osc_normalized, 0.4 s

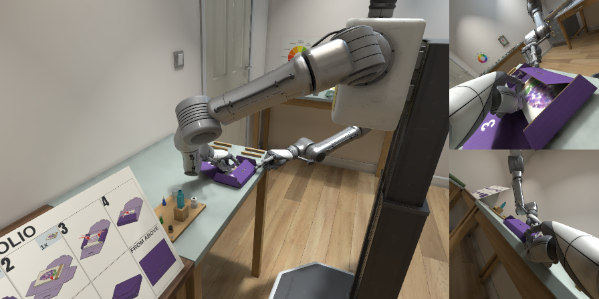R 373 -111 781, 44 48 -76, 51 56 65, 0, tips 27 86 102, 30 122 130, 5 43 70, -11 41 63. L 506 0 799, -7 -23 -97, 29 93 -24, 0, tips 27 -86 101, 31 -121 130, 5 -43 69, -10 -41 63. Base. Camera 61 962 1398, 39 -82 -41, -90 -43 1

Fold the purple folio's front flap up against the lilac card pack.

[-0.123, -0.133, 0.071, -0.072, 0.059, 0.005, 1.00, 0.000, 0.000, 0.000, 0.001, -0.014, 0.004, 0.000, 0.000, 0.000, 0.000, 0.000, 0.000, 0.000, 0.002, 0.021, 0.000, 0.000, 0.000, 1.00, 0.000, 0.000, 0.000, 0.000, 0.000, 0.000, 0.000, 0.000, 0.000, 0.000, 0.000, 0.000, 0.000, 0.000, 0.000]
